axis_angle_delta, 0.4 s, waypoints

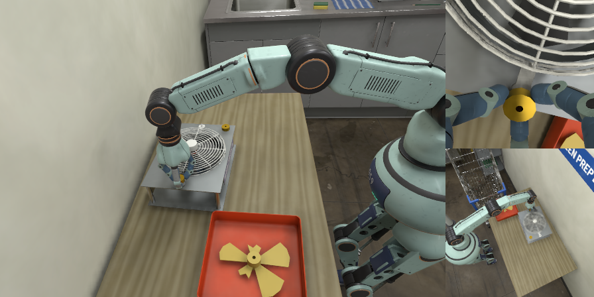R 677 75 928, 0 0 -100, -95 31 0, 24, tips 0 -20 146, 18 10 145, -17 10 145. Base. Camera 449 660 1563, 11 -75 -65, -99 -9 -7

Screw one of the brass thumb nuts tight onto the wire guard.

position: -0.1 0.0 -0.3; gripper: 0.9; thumb: 0.0 0.7 -0.3; index: -0.8 -0.6 -0.4; middle: 0.7 -0.5 -0.4
base: 0.0 0.0 0.0
